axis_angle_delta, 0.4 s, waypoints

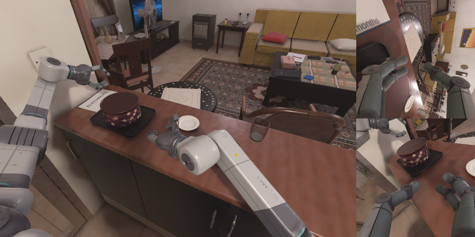R 464 330 1073, 39 84 -38, 80 -52 -32, 35, tips 0 0 141, 12 58 147, -12 46 147. L 660 742 1103, 83 -20 -52, 48 -22 85, 29, tips 0 24 145, 12 -22 146, -12 -22 146. Camera 103 44 1513, 68 36 -64, 45 -89 -2

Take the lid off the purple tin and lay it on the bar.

right position: 0.0 0.0 0.0; gripper: 3.5; thumb: 0.0 0.0 0.0; index: 0.0 0.0 0.0; middle: 0.0 0.0 0.0
left position: 0.1 0.0 -2.3; gripper: 3.0; thumb: 0.0 0.0 0.0; index: 0.0 0.0 0.0; middle: 0.0 0.0 0.0
